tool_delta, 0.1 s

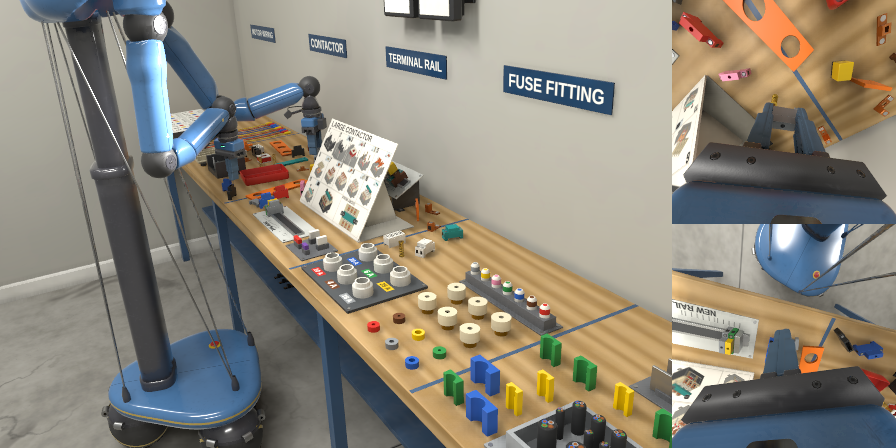R -390 634 2016, -1 100 0, -77 -1 63, 0. L -125 628 2228, 0 100 0, 38 0 93, 31. Base. Camera 1623, -3 38 92, 100 8 0

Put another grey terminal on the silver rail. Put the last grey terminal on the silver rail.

R501500500500500500501 L500499499500500500470 B500500500
